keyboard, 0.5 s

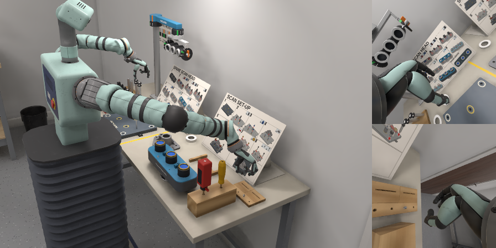R 247 823 1162, -8 97 -24, 96 1 -27, 9, tips 14 24 91, 14 55 92, 6 37 62. L -234 655 1843, 0 100 0, -90 0 -43, 40, tips 13 -3 105, 13 -75 105, 6 -37 62. Base. Camera 1746, 1 46 89, 100 -1 0

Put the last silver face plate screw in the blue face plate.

R> d3 f64 s4 x1 L> x1
